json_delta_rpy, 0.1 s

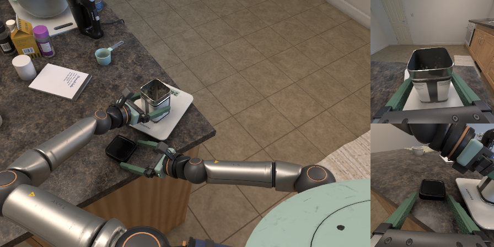R 386 365 18, 27 87 -42, 95 -30 0, 80. L 562 336 73, 78 -50 -36, -54 -84 1, 80. Camera -48 175 822, 59 6 -81, 19 -98 7

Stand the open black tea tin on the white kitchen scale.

{"right": {"position": {"x": -1.8, "y": -5.8, "z": 10.9}}, "left": {"position": {"x": -11.1, "y": 6.9, "z": 5.3}}}
